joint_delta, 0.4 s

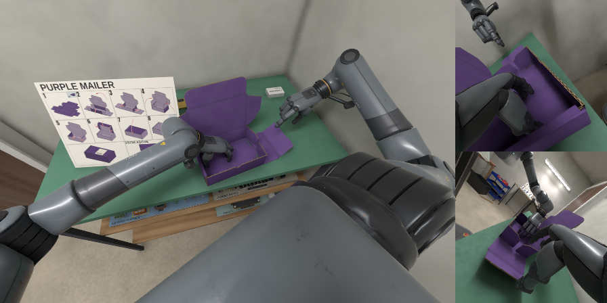R joints -24 57 39 101 120 -97 -84, 350 -478 112, 19 28 -94, 20 93 32, 54, tips 16 -2 123, 28 94 124, 6 44 75, -13 40 67. L joints 63 19 -75 98 73 -52 -16, 403 -202 19, 0 -1 -100, 20 98 -1, 67, tips 17 -5 123, 27 -88 125, 6 -90 124, -17 -92 121. Torso joints 665. Base. Head -35 55. Camera 106 -40 560, 47 -33 -82, -57 -82 0

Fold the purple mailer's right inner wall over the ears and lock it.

R506493506485509494487516t501490499i501511499m500500500r500500500 L495495490489495503495503t500501500i500498500m500499500r500500500 B500500500
